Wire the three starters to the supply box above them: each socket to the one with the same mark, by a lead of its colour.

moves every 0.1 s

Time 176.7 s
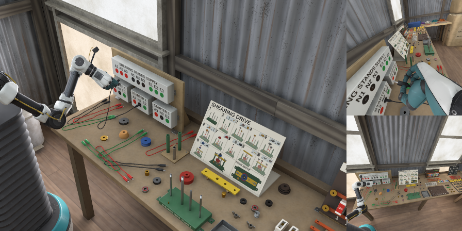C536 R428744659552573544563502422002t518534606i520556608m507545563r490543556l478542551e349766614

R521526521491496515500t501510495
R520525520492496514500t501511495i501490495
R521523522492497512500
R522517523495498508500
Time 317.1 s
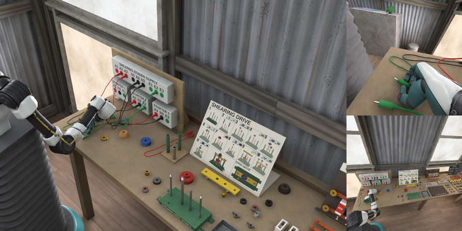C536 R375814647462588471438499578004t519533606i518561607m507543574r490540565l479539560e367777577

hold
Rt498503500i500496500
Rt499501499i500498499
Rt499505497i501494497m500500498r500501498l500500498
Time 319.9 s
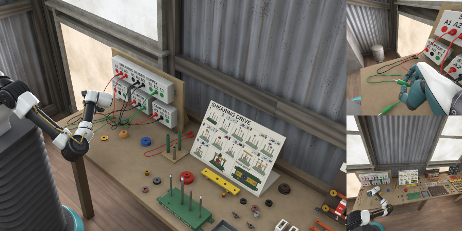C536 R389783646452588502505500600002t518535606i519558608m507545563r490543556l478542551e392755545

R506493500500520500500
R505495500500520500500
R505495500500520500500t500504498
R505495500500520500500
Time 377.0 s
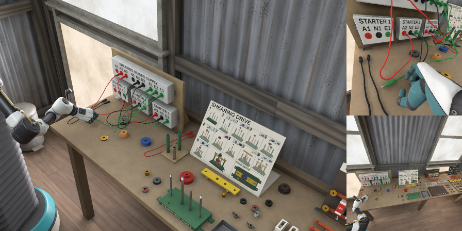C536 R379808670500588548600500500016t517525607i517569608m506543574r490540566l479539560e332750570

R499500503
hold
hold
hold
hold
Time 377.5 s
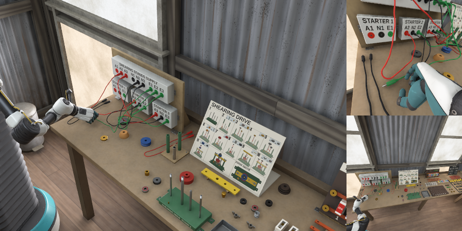C536 R379808670499587549600500501016t517525607i517569608m506543574r490540566l479539560e332751570

R500500502
hold
hold
R500499501
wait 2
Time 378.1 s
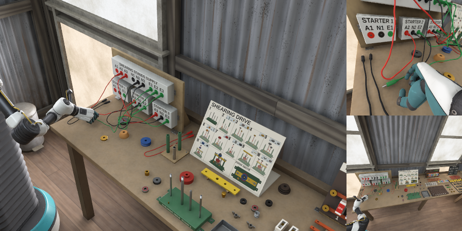C536 R379809671499587549600500501016t517525607i517569608m506543574r490540566l479539560e332751571

R500504508
R500510517500499500500
R499510523
R498507523
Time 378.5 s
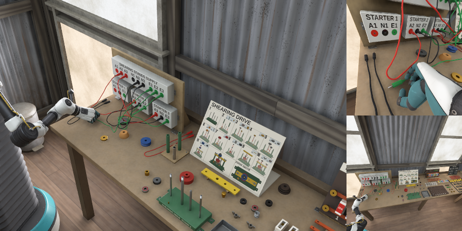C536 R379812677499587549600500502016t517525607i517569608m506543574r490540566l479539560e325761577

R499507518
R499508512
R499505505
hold
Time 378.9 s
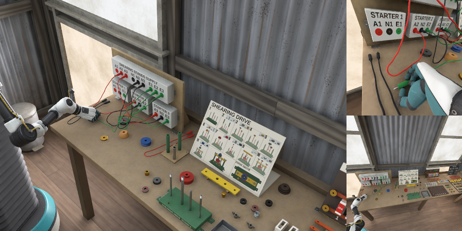C536 R379814681499587549600500503015t517526606i517569607m506543574r490540566l479539560e321768583

hold
Rt500504501i500495501
Ri500495500
hold
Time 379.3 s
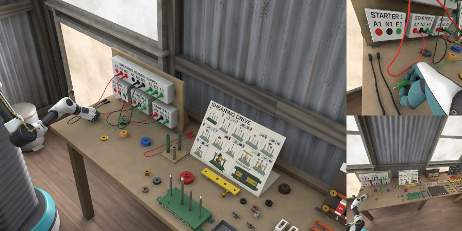C536 R379814681499587549600500503011t518528606i517565608m506543574r490540566l479539560e321768584

Rt500503500i501495500
Ri501495500
R500502500i500501500
Rt499501499i500498499
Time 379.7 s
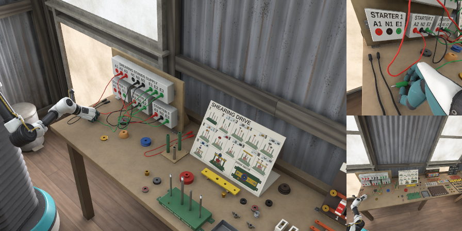C536 R379814681499587549600500503008t518530606i518562607m506543574r490540566l479539560e321768584

Rt500505498i501494498m500500497r500500498l500500498
Rt500509496i502490496r500500497
Rt500509497i501491496m500500497r500500497l501500497
Rt500509497i501492497m500500497r500500497
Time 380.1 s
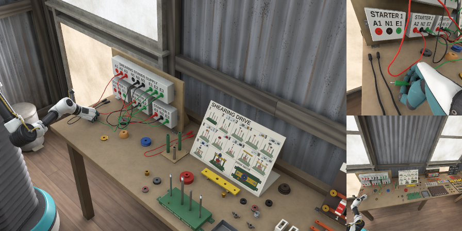C536 R379815681499587549600500502003t518533604i519557606m507543571r490540563l479539557e320768584

Rm500500497r500500497l501501497
Rt500508497m500500497
Rt500509497i501492497m500500497r500500497l500500498
Ri501492497m500500497r500501497l500500498
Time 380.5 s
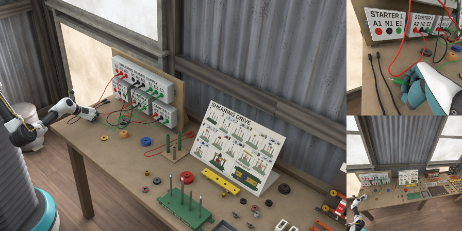C536 R379815681499587549600500502000t518536604i519555606m507543568r490540560l479540554e320768584

hold
Rt500507497i501493497m500500497r500501498l500501498
Rt501507497r500501498
Rr500501499
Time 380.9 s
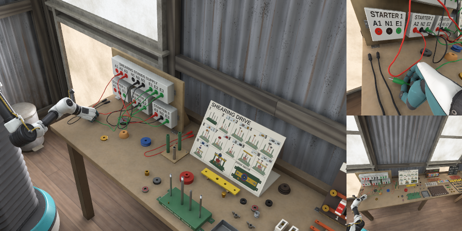C536 R379815681499587549600500502000t518538604i519554606m507543564r490541557l478541552e320768584

Rt500502499i500498499m500500503r500500502l500500502
R499499501t500496502i499506501m500500506r500499506l500499503
R499499504t499492502i498510502m500500510r500499505l501498506
R499499506t500491503i499510502
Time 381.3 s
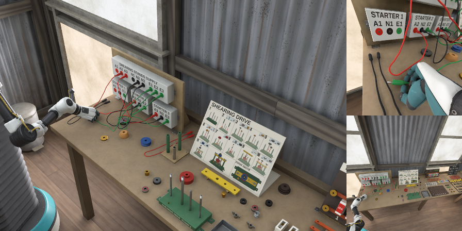C536 R379814682499587549600500502004t518533605i518561607m507543572r490541562l479539556e320768584

Rt500492502i499508501r500500503l500500504
R499500502t500494502i499506501l500500502
Rt499495501r500500502
Rt499497501r500500502
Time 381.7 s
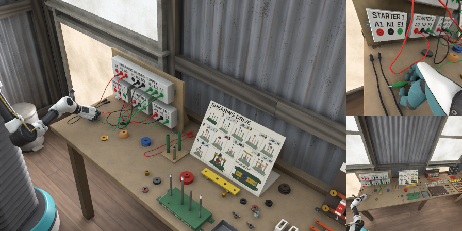C536 R379814683499587549600500502013t518527606i517567608m507543574r490540565l479539559e320769585

Rt499501500i500499500
R499500502499496500500
R498499504499491500500t499501500i500499500
R497499506500486500500t500499500i500501500
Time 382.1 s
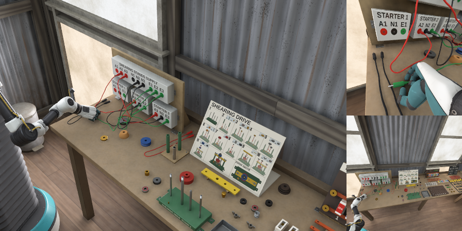C536 R378814684495588548599500510012t517528606i517566608m507543574r490540566l479539559e321768585

R496498508500482500500i500501500
R496499508500484500500
R497501507500489500500
R497501505500494500500
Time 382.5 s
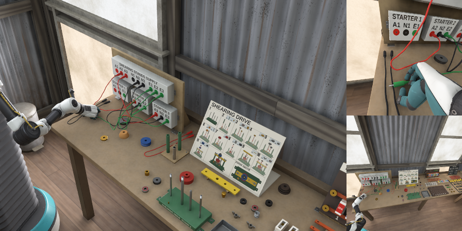C536 R377814686486588546596500528013t518527606i517567607m507543574r490540566l479539559e325765584

hold
R499501501i500500501
Rt500501501i500498501
Rt500504501i501496501
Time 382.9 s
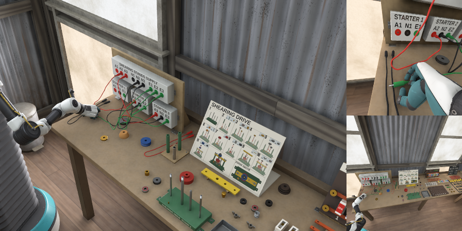C536 R377814687485588546595500531012t518528606i518566608m507543574r490540566l479539559e325765584

Ri501495500
R499502500i500495500
Rt499503500i500495500
Ri500495500
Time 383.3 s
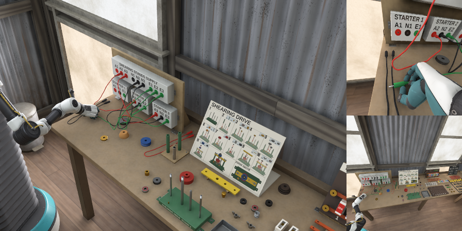C536 R377814687485588546595500531006t518532606i518560608m507543574r490540566l479539559e325765584

Rt499497500i500498500
Rt500502499i501497499
Rt500506497i501494497m500500497r500500497l500501498
Rt501510496i502491495l501500497
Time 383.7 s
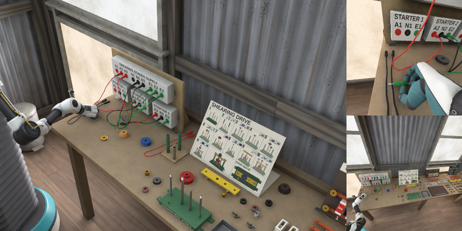C536 R377814687485588546595500531002t518534605i519557606m507543573r490540564l479539558e325765584

Rt500509496i501491496m500500497r500500497l501501497
Rt500508497m500500497r500500497l501501498
Rt500508498m500500497r500500497l500500498
Rt500508497i501493498m500500497r500500497l500500498
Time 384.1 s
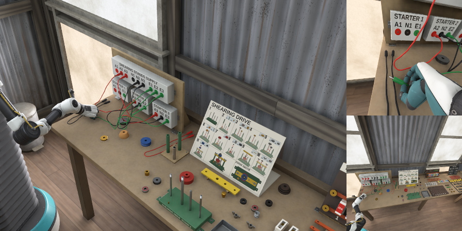C536 R377814687485588546595500531000t518536605i519554606m507543569r491540561l479540555e325765584

Ri501493497m500500497r500500497l500500498
Rt500509496i501492497m500500497l500501498
hold
R500501499m500500497r499501498l500501498
